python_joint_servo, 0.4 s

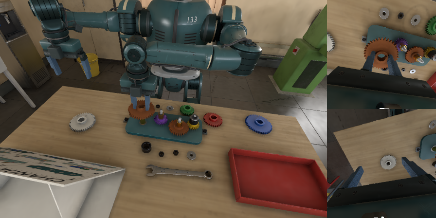R joints 98 76 -77 116 -79 108 -138, 366 -347 182, 0 0 -100, -1 100 0, 110. L joints 93 1 -87 84 -87 93 -97, 415 -81 107, -1 0 -100, 0 100 0, 35. Torso joints 353. Base. Camera 822 56 502, -71 -10 -69, -16 99 3
right.servo_j([1.706, 1.320, -1.340, 2.030, -1.375, 1.884, -2.405])
right.gripper.move(0.110)
left.servo_j([1.626, 0.017, -1.516, 1.465, -1.517, 1.631, -1.695])
left.gripper.move(0.035)
torso.move(0.353)
base.move(0.000, 0.000, 0.000)

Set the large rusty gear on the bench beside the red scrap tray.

right.servo_j([1.706, 1.319, -1.339, 2.032, -1.375, 1.884, -2.402])
left.servo_j([1.625, 0.072, -1.514, 1.521, -1.516, 1.634, -1.694])
left.gripper.move(0.025)
